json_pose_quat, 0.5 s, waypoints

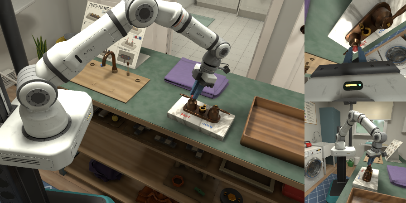R 588 277 113, -28 -13 -95, 41 -91 0, 17. Base. Camera 461 -622 753, -5 79 -61, 99 10 6
{"arm": {"position": [0.588, 0.277, 0.113], "rotation": [0.034, 0.966, 0.208, -0.150], "gripper": 0.017}, "base": [0.000, 0.000, 0.000]}

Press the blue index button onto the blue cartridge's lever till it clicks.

{"arm": {"position": [0.588, 0.277, 0.115], "rotation": [0.035, 0.965, 0.210, -0.151], "gripper": 0.032}}
